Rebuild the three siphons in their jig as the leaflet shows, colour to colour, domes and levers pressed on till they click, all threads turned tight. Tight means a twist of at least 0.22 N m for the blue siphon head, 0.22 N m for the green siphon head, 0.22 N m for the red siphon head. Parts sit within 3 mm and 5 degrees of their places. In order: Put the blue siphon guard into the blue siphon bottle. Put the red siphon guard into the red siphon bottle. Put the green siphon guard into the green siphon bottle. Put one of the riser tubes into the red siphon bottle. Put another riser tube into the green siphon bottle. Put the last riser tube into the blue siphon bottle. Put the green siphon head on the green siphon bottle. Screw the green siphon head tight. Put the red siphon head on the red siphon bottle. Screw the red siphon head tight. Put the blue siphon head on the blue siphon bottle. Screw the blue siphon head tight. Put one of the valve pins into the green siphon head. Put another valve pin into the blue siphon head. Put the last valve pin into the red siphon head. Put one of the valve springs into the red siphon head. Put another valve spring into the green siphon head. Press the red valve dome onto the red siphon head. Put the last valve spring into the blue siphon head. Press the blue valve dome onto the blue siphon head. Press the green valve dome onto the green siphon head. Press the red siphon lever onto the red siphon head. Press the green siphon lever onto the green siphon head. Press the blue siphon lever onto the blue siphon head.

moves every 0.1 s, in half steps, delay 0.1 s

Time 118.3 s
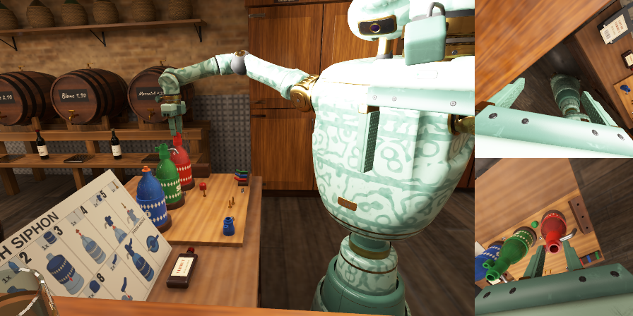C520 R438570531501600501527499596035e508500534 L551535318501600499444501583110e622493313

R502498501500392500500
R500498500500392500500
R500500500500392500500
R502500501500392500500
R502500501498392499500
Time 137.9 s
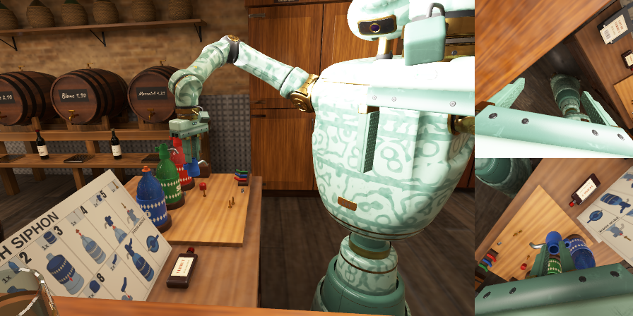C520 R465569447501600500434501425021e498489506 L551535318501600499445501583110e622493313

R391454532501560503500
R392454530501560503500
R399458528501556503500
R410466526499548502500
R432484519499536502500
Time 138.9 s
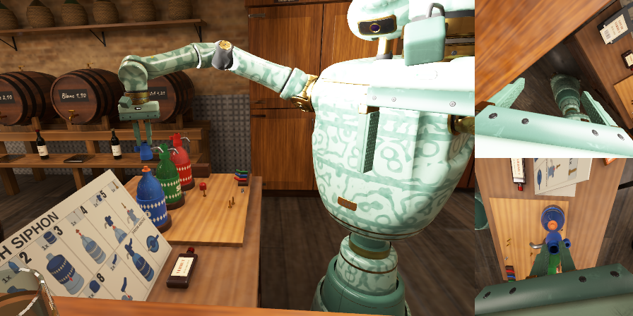C520 R429561457500600500401500484021e492494492 L551535318501600499445501583110e622493313

hold
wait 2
R502504482500498500500
R504508465500496500500
R505516468
R503520480500498500500
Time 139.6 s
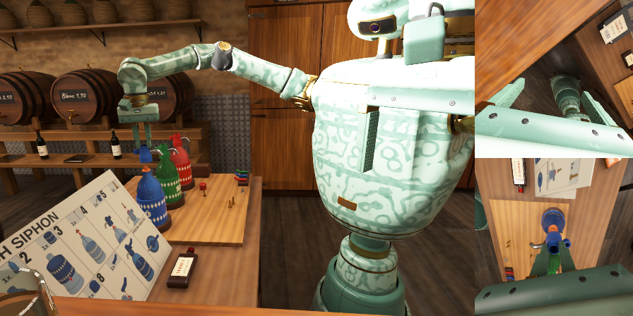C520 R429562454500600500402500482021e491495489 L551535318501600499444501583110e622493313

R503522491
R501522498
R502514501
R504508501
R503502503
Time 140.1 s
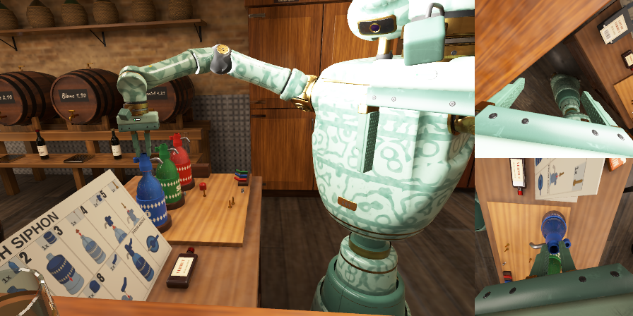C520 R429567451501600500402501481021e490497488 L551535318501600499445501583110e622493313

R501500504
R497500503
hold
R501502498
R503502497
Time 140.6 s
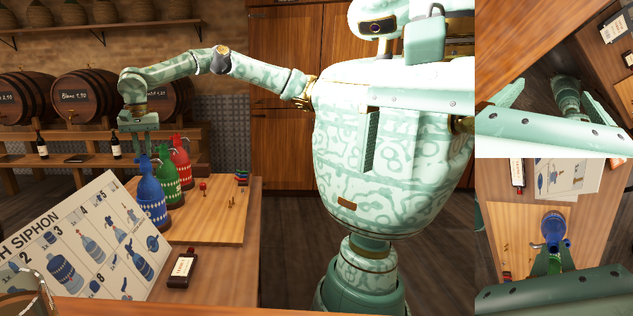C520 R429568452501600500402501481021e490497488 L551535318501600499445501583110e622493313

R503502499
R502504501
hold
R502502501500508500500
R500500500500544500500e499504502
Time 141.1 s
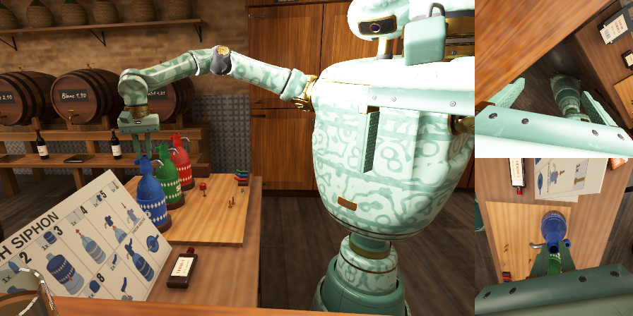C520 R429569451500600500402500481021e490498488 L551535318501600499445501583110e622493313

R500500500500586500500
R500500500500606500500
R502500501500610500500
R502500501500612500500e498498495
R500500500500612500500e495508502
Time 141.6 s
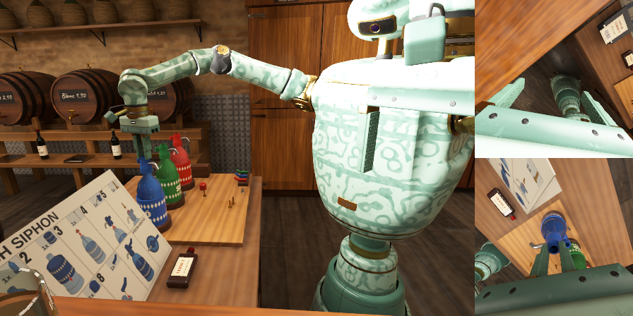C520 R429569451500600500414500550021e490497487 L551535318501600499445501583110e622493313

R502500501500610500500
R502500501500610500500
R502500501502610501500
R502500501502612501500e498504499
R502500501500612500500
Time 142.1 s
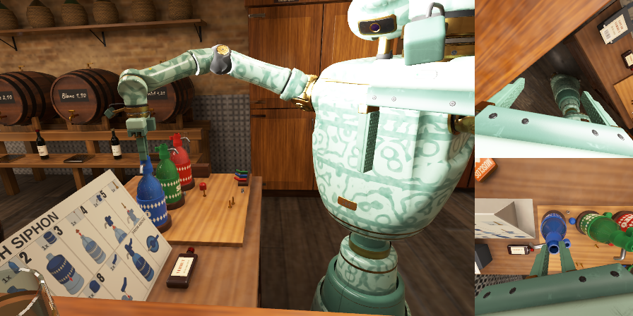C520 R429569451501600501497499600021e490497487 L551535318501600499444501583110e622493313

R501500503500612500500
R502500501500610500500e499500497
R501500498500610500500
R501500498500612500500e498504499
R502500501500612500500
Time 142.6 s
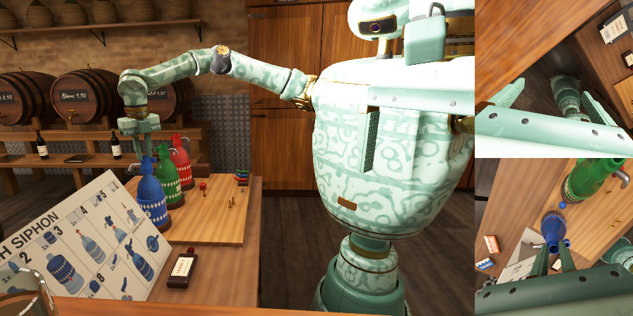C520 R430569452501600501583498555021e490497487 L551535318501600499445501583110e622493313

R502500501500610500500e499502502
R502500501500610500500
R501500498500612500500
R501500498500612500500
R501500498500610500500
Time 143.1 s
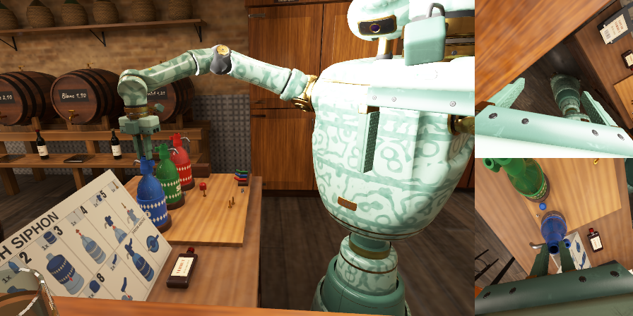C520 R430569452502600501591499458020e490497486 L551535318501600499445501583110e622493313

R500500500500602500500e501498498
R500500500500566500500
hold
R502500501500504500500
hold
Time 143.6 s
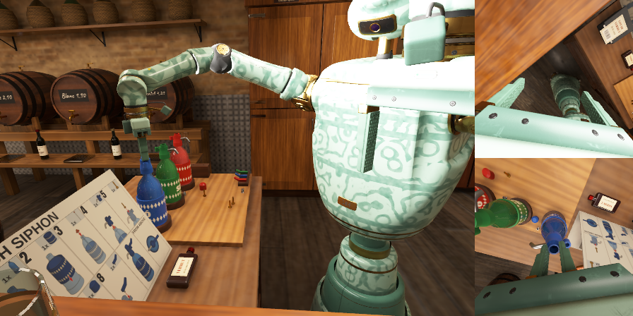C520 R430570451502600501543500410021e490497485 L551535318501600499445501583110e622493313

hold
R500500500500500500515
hold
hold
hold
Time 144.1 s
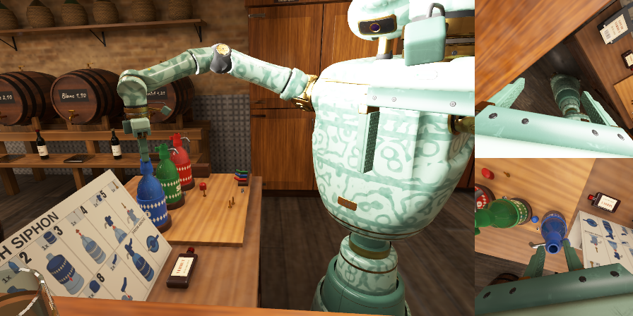C520 R430570451502600501543500409036e490497485 L551535318501600499444501583110e622493313

R502498501500492500500
R502498501500456500500
R500496500500416500500
R499496502500396500500
R499498502499390502500
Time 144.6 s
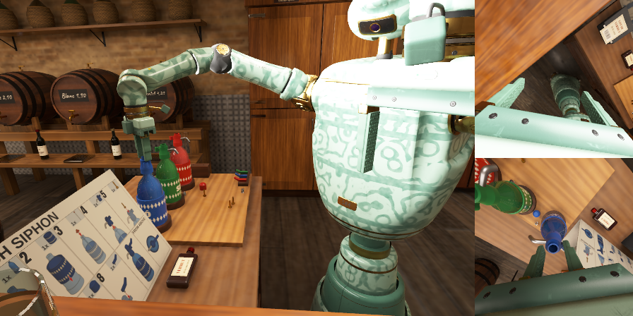C520 R430569451502600501575499434036e490497485 L551535318501600499444501583110e622493313

R502498501500390500500
R502498501500390500500e497508509
R500500500500392500500
R500500500500392500500
R500498500500390500500
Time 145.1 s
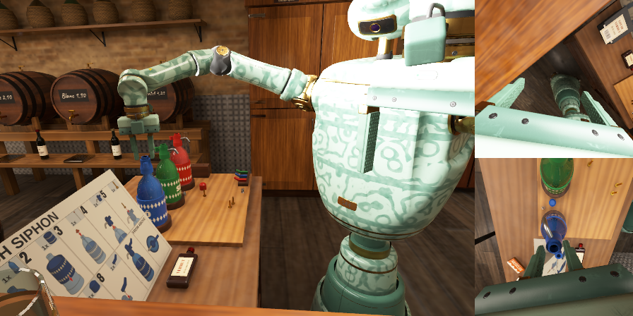C520 R430569451501600501596499527036e490498487 L551535318501600499445501583110e622493313

R502498501500390500500
R502498501500392500500
R500498500498392499500e497508508
R500500500498390499500
R501500503500390500500
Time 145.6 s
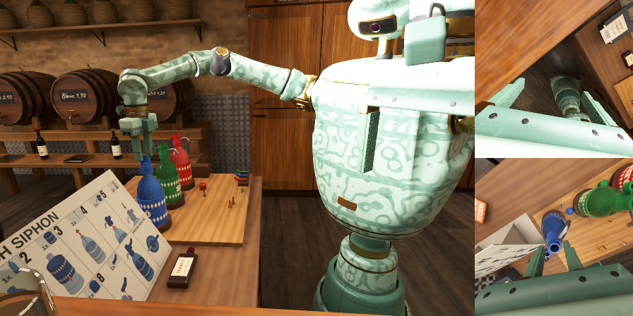C520 R429569451501600500529499596036e490499488 L551535318501600499445501583110e622493313

R502500501500390500500
R502498501500392500500
R500500500500392500500
R499498502500390500500e499508508
R500498500500390500500
